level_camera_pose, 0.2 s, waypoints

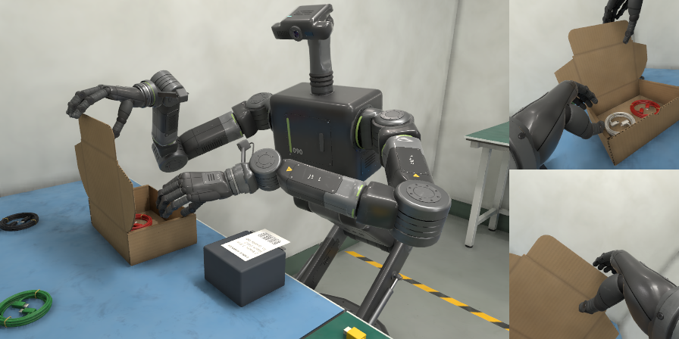R -353 189 879, -47 70 -53, -47 -71 -53, 82, tips 15 -2 125, 21 96 125, 4 95 125, -12 96 122, -27 95 107. L -173 356 818, -61 76 20, 76 50 42, 39, tips 15 -21 124, 21 -75 125, 4 -75 125, -12 -76 122, -28 -78 109. Base. Camera 459, 0 31 95, 100 0 0
R412547470453570447453429447082t500500500i500500500m500500500r500500500l500500500 L457589455439576520576550542039t500500500i500500500m500500500r500500500l500500500 B500500500

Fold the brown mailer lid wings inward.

R406553465454572448452431446082l500502499 L457590455439577520576550542042t499502500i500499501
